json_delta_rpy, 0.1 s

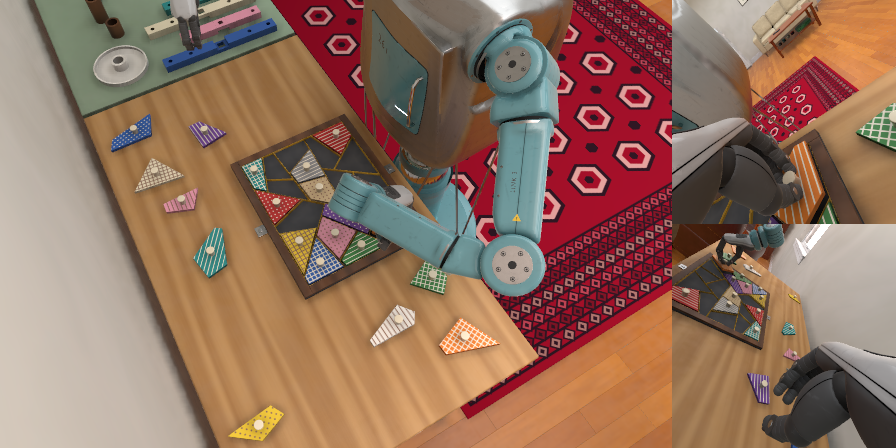R 448 -339 182, 0 0 -100, 42 91 0, 25, tips 15 27 124, 21 67 125, 4 66 125. L 267 220 42, 0 0 -100, 97 23 0, 7, tips 16 -35 124, 21 -60 125, 4 -54 124. Base. Camera 614 622 986, -22 -42 -88, -87 49 -1

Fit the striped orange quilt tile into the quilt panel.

{"left": {"position": {"x": 0.0, "y": -0.1, "z": -4.6}, "grip": 0.00}}
